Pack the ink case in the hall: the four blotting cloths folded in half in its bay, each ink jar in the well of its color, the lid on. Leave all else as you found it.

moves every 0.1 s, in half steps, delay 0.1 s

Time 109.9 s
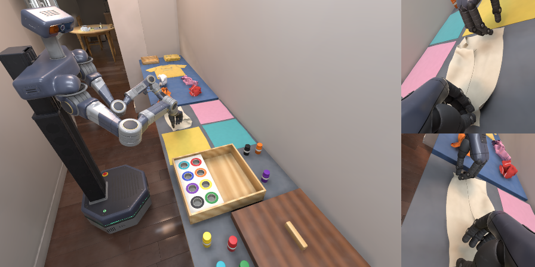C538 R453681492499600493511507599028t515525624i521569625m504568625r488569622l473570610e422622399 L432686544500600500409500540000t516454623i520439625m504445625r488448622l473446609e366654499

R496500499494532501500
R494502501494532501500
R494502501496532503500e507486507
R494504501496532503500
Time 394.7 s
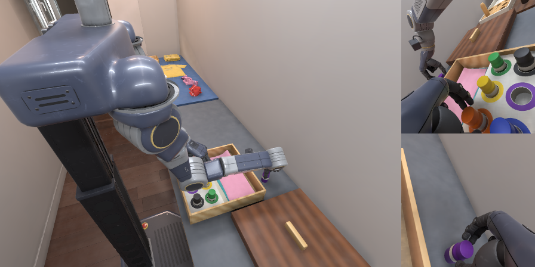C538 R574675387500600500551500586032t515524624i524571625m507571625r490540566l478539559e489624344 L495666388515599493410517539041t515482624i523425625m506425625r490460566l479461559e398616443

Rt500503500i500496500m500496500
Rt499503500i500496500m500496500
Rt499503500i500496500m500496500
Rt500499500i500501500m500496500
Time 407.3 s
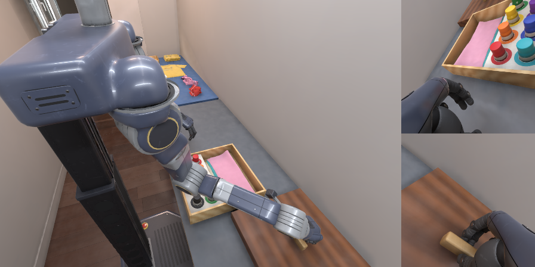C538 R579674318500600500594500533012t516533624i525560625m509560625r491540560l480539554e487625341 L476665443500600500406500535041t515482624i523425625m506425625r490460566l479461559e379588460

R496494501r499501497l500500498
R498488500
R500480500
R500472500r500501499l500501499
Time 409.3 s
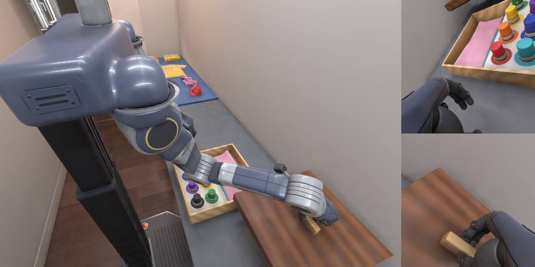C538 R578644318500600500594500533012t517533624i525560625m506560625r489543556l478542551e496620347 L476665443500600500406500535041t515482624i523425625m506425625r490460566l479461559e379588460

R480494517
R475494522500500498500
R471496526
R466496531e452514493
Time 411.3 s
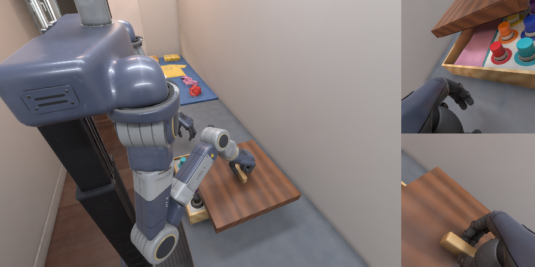C538 R532644365502600498594499535012t516533624i525560625m507560625r489543556l478542551e468626297 L476665443500600500406500535041t515482624i523425625m506425625r490460566l479461559e380588460

R447498550
R447498550
R449498550
R454502543
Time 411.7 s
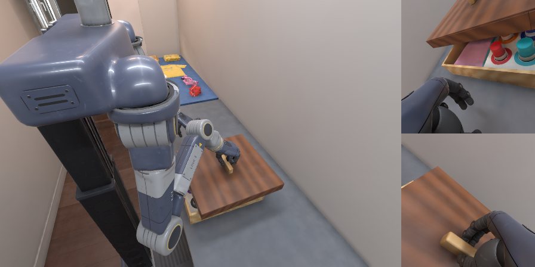C538 R520644378502600498594499535012t516533624i525560625m507560625r489543556l478542551e471627303 L476665443500600500406500535041t515482624i523425625m506425625r490460566l479461559e380588460

R461506536
R469512527
R480520515
R489524506
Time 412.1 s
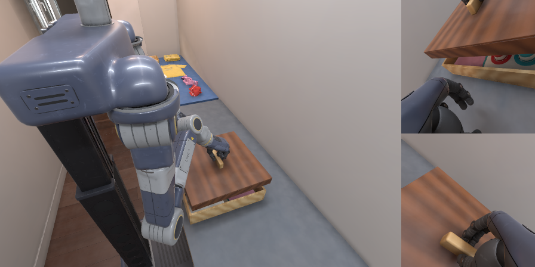C538 R513647385502600498594499535012t516533624i525560625m507560625r489543556l478542551e471628306 L476665443500600500406500535041t515482624i523425625m506425625r490460566l479461559e380588460

R496522501
R500516498
R499514496
R498508498
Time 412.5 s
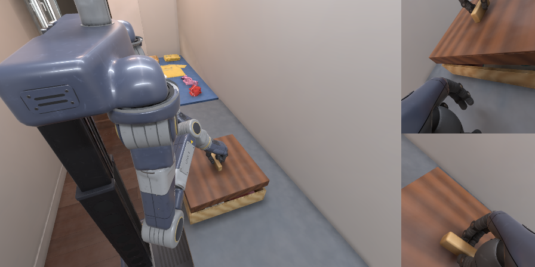C538 R513652385502600498594499535012t516533624i525560625m507560625r489543556l478542551e472628304 L476665443500600500406500535041t515482624i523425625m506425625r490460566l479461559e380588460

R498500498t502534483
hold
hold
hold
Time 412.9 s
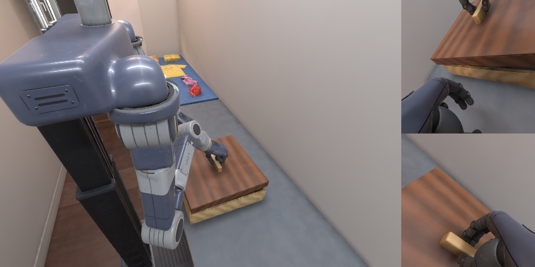C538 R513653385502600498594499535012t516533624i525560625m507560625r489543556l478542551e472627303 L476665443500600500406500535041t515482624i523425625m506425625r490460566l479461559e380588460

R499498496500502498500
R497500496
R497502496500502500500
R498502498500504500500
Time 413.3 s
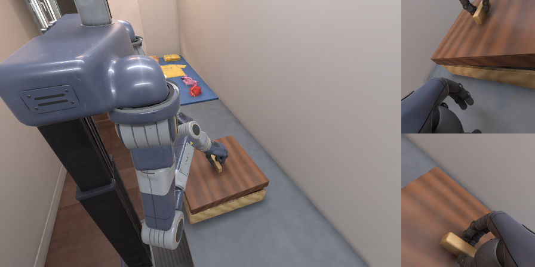C538 R513654385502600498594498534012t516533624i525560625m507560625r489543556l478542551e472627303 L476665443500600500406500535041t515482624i523425625m506425625r490460566l479461559e380588460

R500502498
R498500498500502498500
R499498496
hold
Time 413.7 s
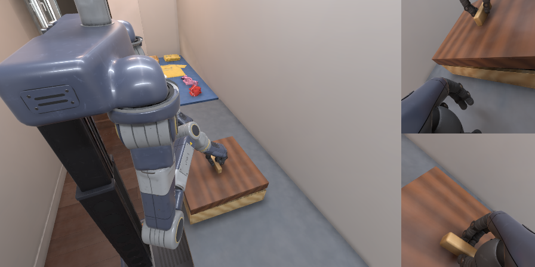C538 R513655385503600497595498532012t515533624i525560625m507560625r489543556l478542551e472627303 L476665443500600500406500535041t515482624i523425625m506425625r490460566l479461559e380588460

hold
hold
hold
R498496498
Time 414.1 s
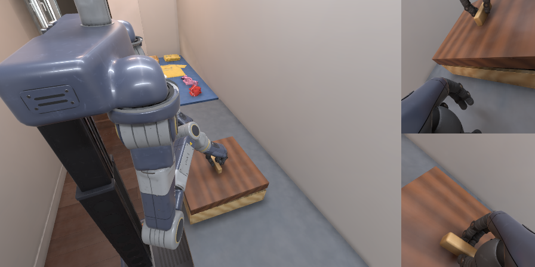C538 R513655385503600497595498532012t515533624i525560625m507560625r489543556l478542551e472627303 L476665443500600500406500535041t515482624i523425625m506425625r490460566l479461559e380588460

hold
hold
hold
hold
hold
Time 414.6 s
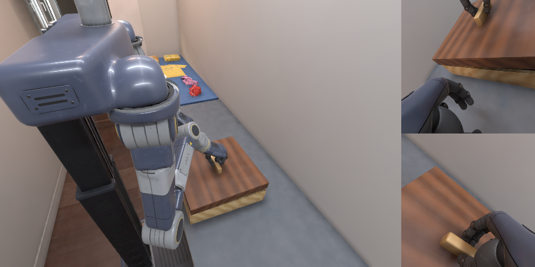C538 R513655385503600497595498532012t515533624i525560625m507560625r489543556l478542551e472627303 L476665443500600500406500535041t515482624i523425625m506425625r490460566l479461559e380588460

hold
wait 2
R498496498500502500500
hold
hold
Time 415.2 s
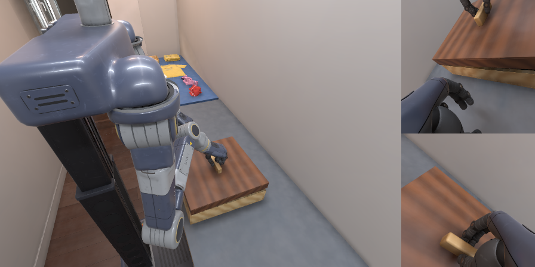C538 R513655385503600497595498531012t515533624i525560625m507560625r489543556l478542551e472627304 L476665443500600500406500535041t515482624i523425625m506425625r490460566l479461559e380588460

R499496496500502500500t504534484
hold
R498496498
R498496498500502500500
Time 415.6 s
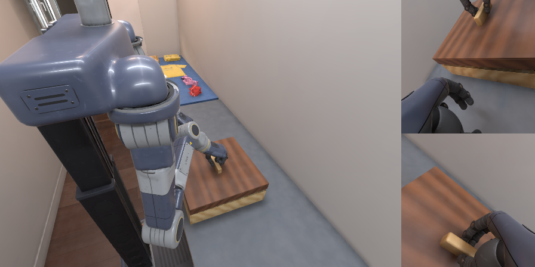C538 R513655385503600497595498530012t516533624i525560625m507560625r489543556l478542551e472628304 L476665443500600500406500535041t515482624i523425625m506425625r490460566l479461559e380588460

hold
hold
hold
hold
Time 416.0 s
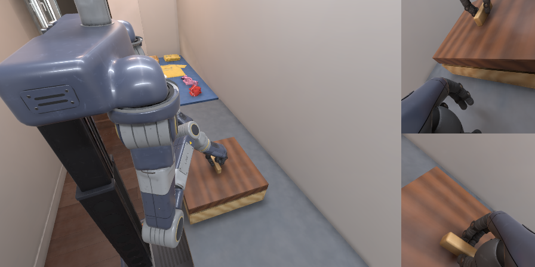C538 R513655385503600497596498529012t516533624i525560625m507560625r489543556l478542551e472628304 L476665443500600500406500535041t515482624i523425625m506425625r490460566l479461559e380588460

hold
hold
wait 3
R498498498498500500500
hold
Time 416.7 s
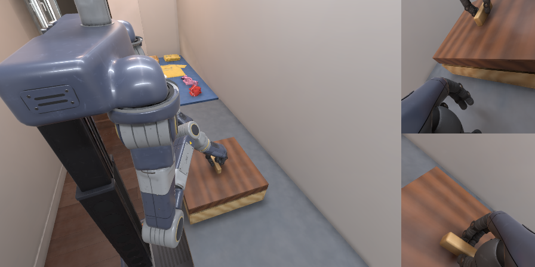C538 R513655385503600496596499529012t516533624i525560625m507560625r489543556l478542551e472628304 L476665443500600500406500535041t515482624i523425625m506425625r490460566l479461559e380588460

hold
hold
R500498498
R500500498
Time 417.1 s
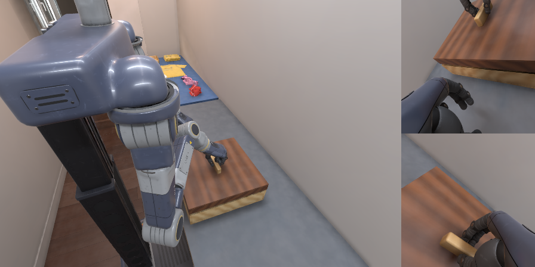C538 R513655385503600496596499529012t516533624i525560625m507560625r489543556l478542551e472628305 L476665443500600500406500535041t515482624i523425625m506425625r490460566l479461559e380588460

R498500498
R498500498
hold
R497498496
